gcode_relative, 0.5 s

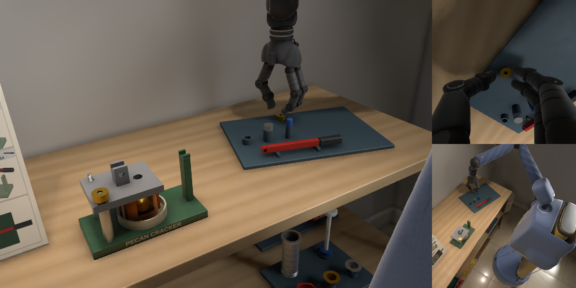R 771 -161 58, -1 0 -100, -93 -37 1, 31, tips 0 -28 176, 15 26 178, -15 26 178. Camera -75 464 481, 79 -40 -46, -47 -88 -4

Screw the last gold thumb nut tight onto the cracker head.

G91 G1 X0.0 Y0.7 Z-21.8 A0.0 B0.1 C1.2 S32.1
